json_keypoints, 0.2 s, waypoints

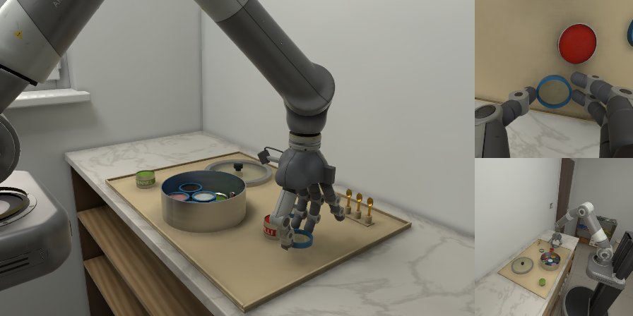R 559 -186 918, 1 0 -100, 99 13 1, 54, tips 0 -39 175, 30 34 178, 0 38 178, -30 113 167. Base. Camera 25 -630 1300, 61 73 -32, 77 -64 1
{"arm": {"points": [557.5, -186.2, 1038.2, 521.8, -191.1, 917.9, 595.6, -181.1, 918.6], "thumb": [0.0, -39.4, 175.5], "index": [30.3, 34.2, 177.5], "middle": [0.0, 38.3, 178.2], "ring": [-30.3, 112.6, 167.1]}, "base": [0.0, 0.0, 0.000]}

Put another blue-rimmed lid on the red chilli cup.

{"arm": {"points": [562.2, -170.2, 1083.8, 533.7, -176.1, 963.6, 592.1, -164.2, 964.0], "thumb": [0.0, -35.4, 175.5], "index": [30.3, 33.4, 177.5], "middle": [0.0, 33.3, 177.2], "ring": [-30.3, 114.8, 165.3]}}
